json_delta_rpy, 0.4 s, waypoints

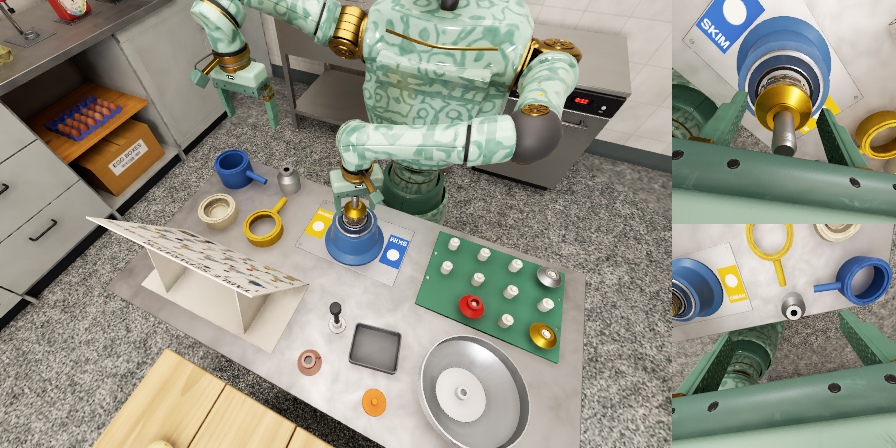R 440 -332 324, -1 1 -100, 0 -100 -1, 110. L 466 -61 151, -1 -1 -100, 59 -81 0, 73. Base. Camera 901 115 758, -50 -27 -82, -42 90 -4

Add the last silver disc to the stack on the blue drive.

{"right": {"position": {"x": -0.1, "y": 0.2, "z": 0.2}}, "left": {"position": {"x": 0.1, "y": 0.5, "z": 18.5}}, "base": {"forward": 0.0, "left": -0.1, "turn_left": 0.0}}
